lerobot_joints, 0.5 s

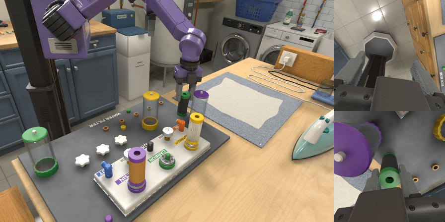R joints 128 -10 -43 93 65 -67 52, 503 -441 95, 0 0 -100, -100 -4 0, 39. L joints 126 5 77 87 95 101 -136, 417 -74 247, 0 0 -100, 0 -100 0, 94. Torso joints 750. Base. Camera 244 -1114 509, 23 79 -56, 97 -22 8
{"right_j1.pos": 127.8, "right_j2.pos": -9.8, "right_j3.pos": -43.0, "right_j4.pos": 93.0, "right_j5.pos": 65.2, "right_j6.pos": -67.3, "right_j7.pos": 52.4, "right_grip.pos": 42, "left_j1.pos": 126.2, "left_j2.pos": 5.1, "left_j3.pos": 76.6, "left_j4.pos": 86.6, "left_j5.pos": 95.4, "left_j6.pos": 101.4, "left_j7.pos": -136.1, "left_grip.pos": 100, "t1.pos": 750.1, "forward.pos": 0.0, "left.pos": 0.0, "turn_left.pos": 0.0}

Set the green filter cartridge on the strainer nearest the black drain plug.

{"right_j1.pos": 131.1, "right_j2.pos": -10.2, "right_j3.pos": -44.1, "right_j4.pos": 93.5, "right_j5.pos": 64.0, "right_j6.pos": -70.5, "right_j7.pos": 53.9, "right_grip.pos": 35, "left_j1.pos": 126.3, "left_j2.pos": 5.2, "left_j3.pos": 76.6, "left_j4.pos": 86.8, "left_j5.pos": 95.4, "left_j6.pos": 101.4, "left_j7.pos": -136.0, "left_grip.pos": 100, "t1.pos": 750.2, "forward.pos": 0.0, "left.pos": 0.0, "turn_left.pos": 0.0}
